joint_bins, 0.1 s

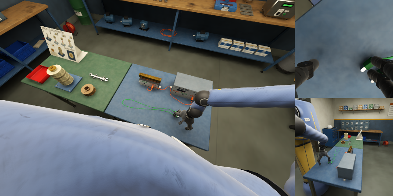R joints 81 32 -126 131 -62 -32 125, 413 -140 41, 0 1 -100, 52 85 1, 106, tips 0 -64 177, 15 66 178, -15 63 178. Torso joints 868. Base. Camera 113 23 863, 40 21 -89, 45 -89 0

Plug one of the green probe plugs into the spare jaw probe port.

127 128 128 128 128 127 128 175 128 128 128 128 128 128 128 128 128 128 128 128 128
